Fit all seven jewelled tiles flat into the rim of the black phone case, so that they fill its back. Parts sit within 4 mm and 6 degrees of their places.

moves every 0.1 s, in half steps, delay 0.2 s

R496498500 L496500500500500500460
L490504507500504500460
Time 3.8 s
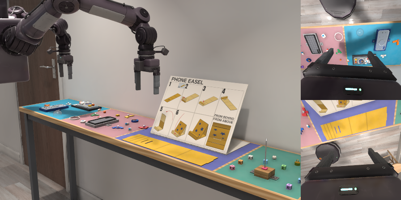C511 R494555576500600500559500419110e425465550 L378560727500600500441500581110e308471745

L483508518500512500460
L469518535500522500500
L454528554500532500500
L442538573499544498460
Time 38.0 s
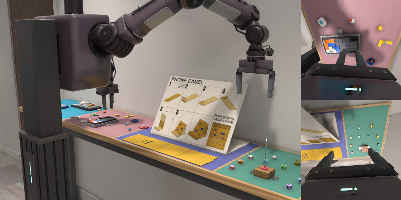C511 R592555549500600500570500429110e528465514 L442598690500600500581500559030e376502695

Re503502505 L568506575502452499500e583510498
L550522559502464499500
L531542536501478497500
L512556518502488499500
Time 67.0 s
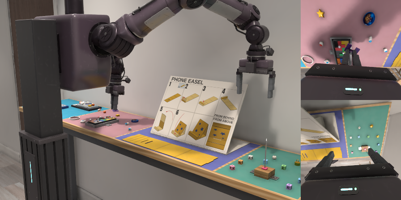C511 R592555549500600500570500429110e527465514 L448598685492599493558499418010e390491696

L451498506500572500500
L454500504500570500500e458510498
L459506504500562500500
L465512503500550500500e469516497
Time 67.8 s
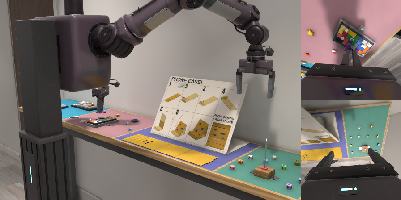C511 R592555549500600500570500429110e527465514 L431600687490599503469499405010e374496695

L497520499
L497512499
hold
hold
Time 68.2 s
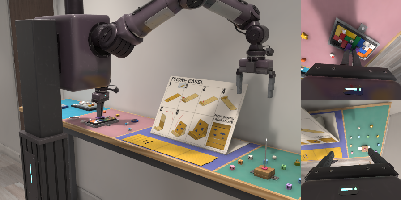C511 R592555549500600500570500429110e527465514 L430607687490599503463499407010e374500695

hold
hold
L497500499
L499500498
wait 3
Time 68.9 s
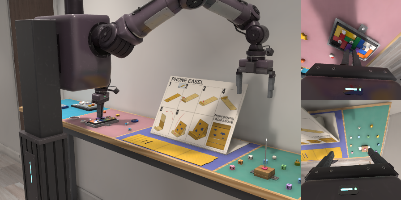C511 R592555549500600500570500429110e527465514 L430608687490599503463499407010e375500695

L498500501
L498502501
L497504499
L497506499
L498506501
L498506501
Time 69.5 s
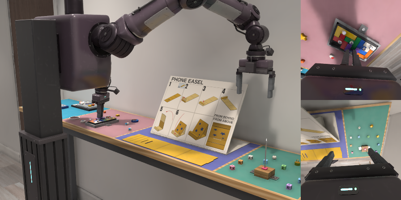C511 R592555549500600500570500429110e527465514 L430609687490599503463499407010e375501695

L497504499
hold
hold
hold
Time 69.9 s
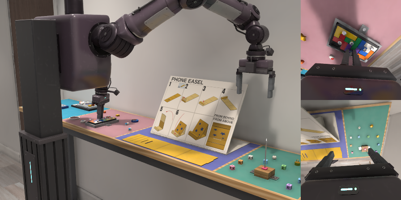C511 R592555549500600500570500429110e527465514 L430610687490599503463499407010e376501695

hold
hold
L496502497
hold
hold
L498500501500500500500
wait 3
L497500499500500500510
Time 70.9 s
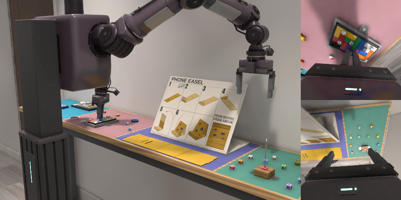C511 R592555549500600500570500429110e528465514 L430610687490599504463500407010e376501695

L497500499500500500506
hold
hold
L497492499
L497478499
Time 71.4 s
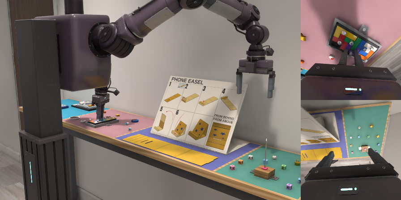C511 R592555549500600500570500429110e528465514 L430610687490599504463500407017e376501695

L497462499499500498540
L496446500499500498540
L490432499500500500540
L483422498500500500540
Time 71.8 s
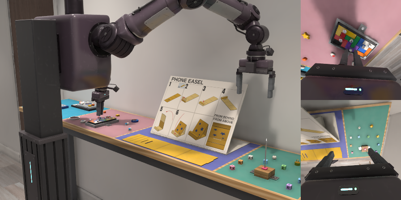C511 R592555549500600500570500429110e527465514 L430604687491600503463499407016e373500695

L478420498500500500540
L477428499499500503538
L479442500e482480492
L484458500500500500500e488474491
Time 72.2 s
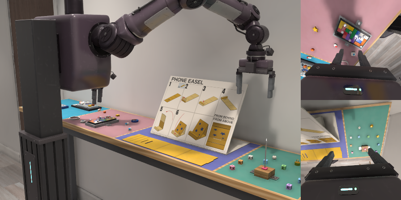C511 R592554549500600500570500429110e527465514 L427587687491600503463500407054e365496692

L488476499e492476493
L495490498
hold
hold
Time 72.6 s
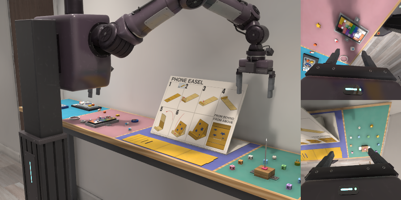C511 R592554549500600500570500429110e528465514 L424579687491600503463500407070e360491690

hold
hold
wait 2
L498498501
hold
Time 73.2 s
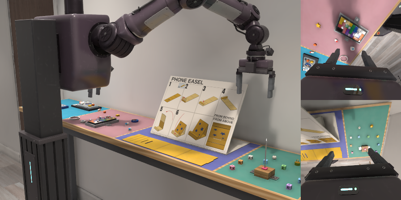C511 R592554549500600500570500429110e528465514 L424579687490599503463499407070e360491690

L498498501
hold
hold
hold
hold
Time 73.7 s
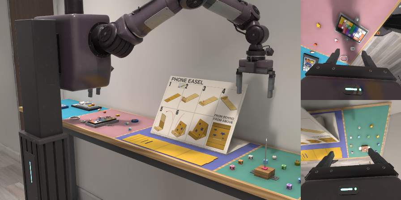C511 R592555549500600500570500429110e528465514 L424579687490599503463499407070e360491690

hold
hold
hold
hold
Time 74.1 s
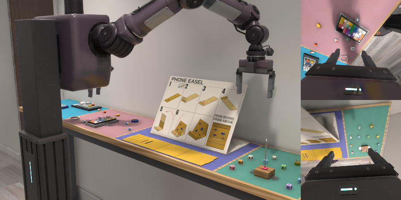C511 R592555549500600500570500429110e528465514 L424579687490599503463499407070e360491690

done
